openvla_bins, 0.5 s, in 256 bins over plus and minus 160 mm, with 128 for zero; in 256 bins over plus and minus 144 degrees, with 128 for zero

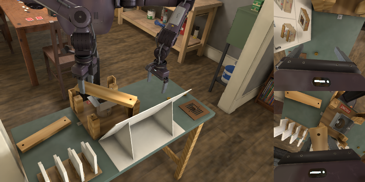R -211 -19 869, -8 78 63, 35 -57 75, 54. L 106 -32 1150, -9 78 62, -60 -54 59, 110. Base. Camera 846, 8 -78 -62

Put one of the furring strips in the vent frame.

145 127 149 131 99 105 93 128 128 128 128 128 128 255 128 128 128
